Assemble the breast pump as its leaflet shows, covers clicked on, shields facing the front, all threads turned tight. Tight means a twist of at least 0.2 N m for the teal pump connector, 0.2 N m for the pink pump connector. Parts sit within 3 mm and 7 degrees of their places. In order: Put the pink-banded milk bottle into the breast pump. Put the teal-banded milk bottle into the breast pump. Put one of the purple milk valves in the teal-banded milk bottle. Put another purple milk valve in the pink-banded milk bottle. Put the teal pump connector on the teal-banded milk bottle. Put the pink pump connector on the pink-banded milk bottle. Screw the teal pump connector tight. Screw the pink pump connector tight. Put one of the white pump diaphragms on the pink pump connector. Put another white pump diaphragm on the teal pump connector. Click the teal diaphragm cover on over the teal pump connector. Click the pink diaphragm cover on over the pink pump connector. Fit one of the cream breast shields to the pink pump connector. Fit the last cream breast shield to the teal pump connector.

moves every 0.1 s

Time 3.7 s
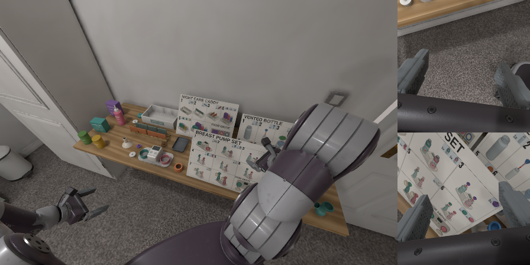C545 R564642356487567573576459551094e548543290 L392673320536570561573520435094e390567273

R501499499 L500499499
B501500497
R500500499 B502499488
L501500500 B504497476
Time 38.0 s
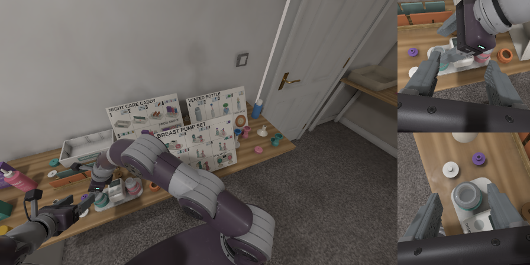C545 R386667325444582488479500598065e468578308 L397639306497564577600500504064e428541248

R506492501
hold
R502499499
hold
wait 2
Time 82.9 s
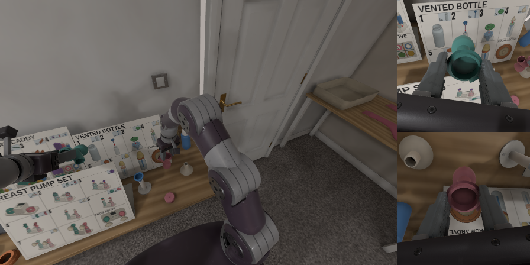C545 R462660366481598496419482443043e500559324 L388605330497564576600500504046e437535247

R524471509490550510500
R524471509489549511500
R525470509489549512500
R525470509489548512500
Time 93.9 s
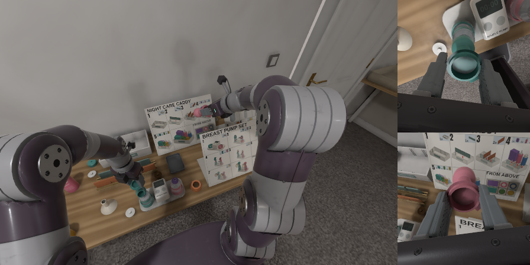C545 R507605387448564556574500568043e533535293 L435652327503600500598497480046e439545280

L502503499
L501504498
L500505498
L499505499
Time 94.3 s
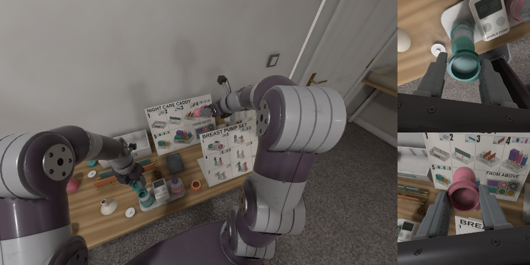C545 R507605387448564556574500568043e533535293 L435654327503600500598497480046e439546281

L499505499
hold
hold
hold
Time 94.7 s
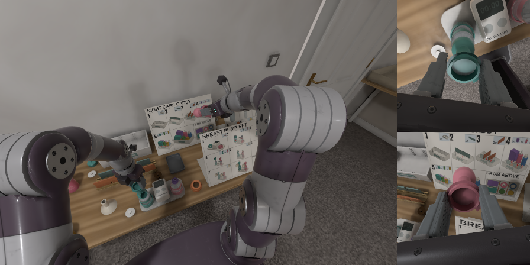C545 R507605387448564556574500568043e533535293 L435656327503600500598497480045e439547281

hold
L500501499
L500502499
hold
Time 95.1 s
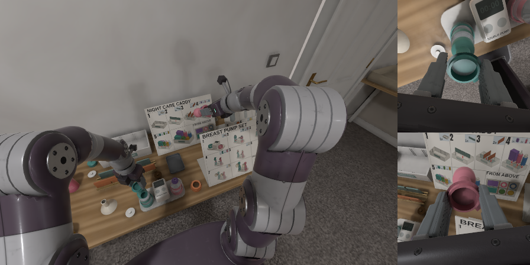C545 R507605387448564556574500568043e533535293 L435656328503600500598497480045e439547282

hold
L500502498500517500500
L500503498500534500500
L499503498501546500500
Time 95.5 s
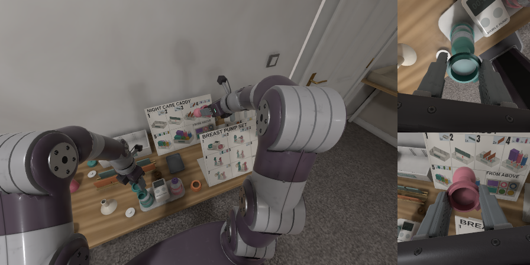C545 R507605387448564556574500568043e533535293 L435656328503600499587497450045e439547282

L499503498501553500500
L498503498500556501500
L498504498500557501500
L498504499501557500500
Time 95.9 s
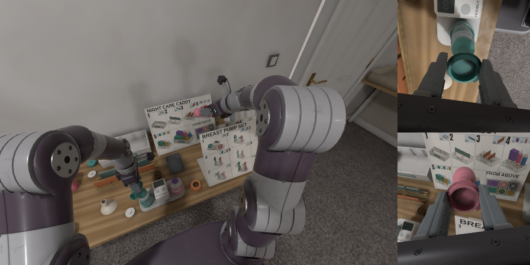C545 R507605387448564556574500568043e533535293 L435656327501600497522497403045e439548283

L498504499501557500500
L498504499500557500500
L498504499500557500500
L498504499501557500500
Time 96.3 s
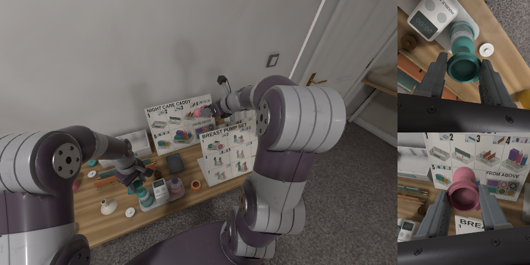C545 R507605387448564556574500568043e533535293 L435656327499600497442497419045e440548283

L498504499501556500500
L498504500500557500500
L498504500500557501500
L498504500500557501500
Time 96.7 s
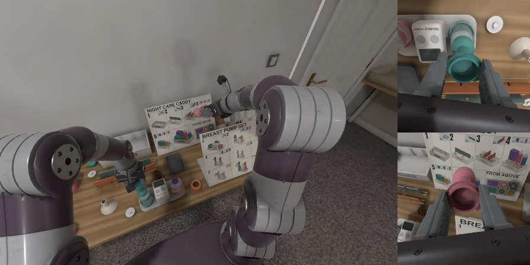C545 R507605387448564556574500568043e533535293 L435656328497600499401497489045e440547282

L498504500500557500500
L498504500500557500500
L499504499501557501500
L499504499501556501500
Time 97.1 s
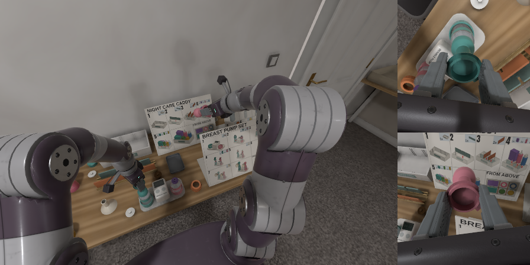C545 R507605387448564556574500568043e533535293 L435656328498600502425497567045e440547282

L499504500500556501500
L499504500500557501500
L499504500501557500500
L499504500501557500500
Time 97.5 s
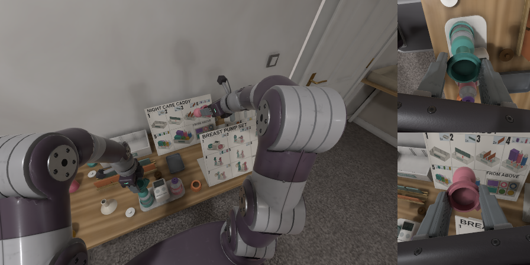C545 R507605387448564556574500568043e533535293 L435657328500600502499498600045e440547281

L499504500501557500500
L500504500501557500500
L500503499501556500500
L500503499501550500500
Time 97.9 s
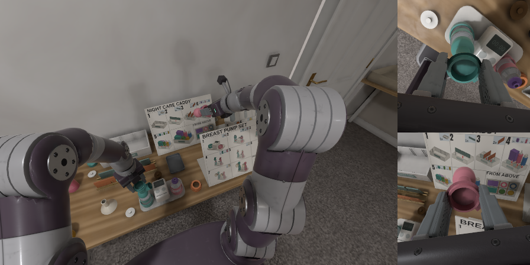C545 R507605387448564556574500568043e533535293 L435657328502600502573497568045e439547281

L500503499501541500500
L500503499501525500500
hold
hold
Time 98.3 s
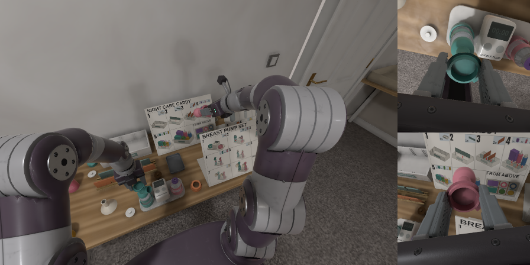C545 R507605387448564556574500568043e533535293 L435657328502600502590497544045e439547282

hold
L500501499
L500500498500500500512
hold
L500499499
hold
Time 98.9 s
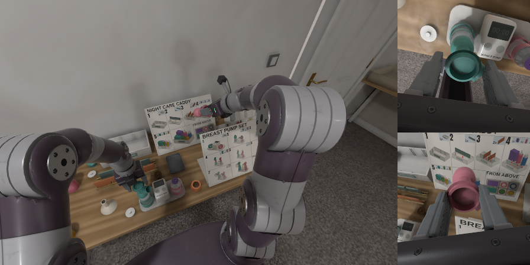C545 R507605387448564556574500568043e533535293 L435657327502600502590497544057e439547281

hold
L500498499
L500497499500498500500
L500498499500484500500
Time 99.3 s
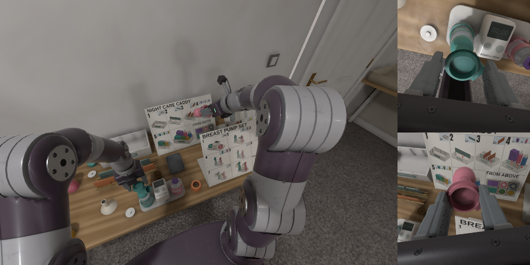C545 R507605387448564556574500568043e533535293 L435656328502600502589497545057e439547281

L500499499500467500500
L500499499500454501500
L499499499500447501500
L499500499501444500500
